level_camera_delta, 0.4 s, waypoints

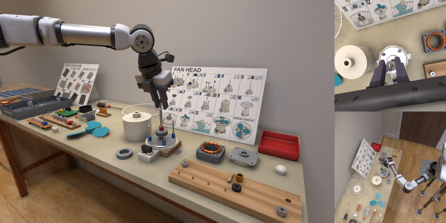R -24 176 598, 20 93 30, 84 0 -54, 22. Base. Camera 1140, -1 32 95, 100 3 0

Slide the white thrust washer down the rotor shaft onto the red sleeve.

R501507502487500508498 B500500500
